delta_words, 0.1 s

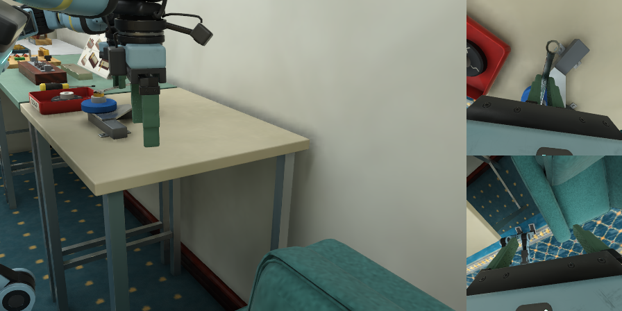R -124 193 637, 0 100 0, 32 0 -95, 110. L -338 282 1358, -2 100 1, 86 3 -51, 12. Base. Camera 380, 1 35 94, 100 -3 0

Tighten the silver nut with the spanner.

R right 1 down 1 near 1 tipaway 0 L right 25 near 22 tipnear 1 cw 18 tipright 1 close 12 B500500500
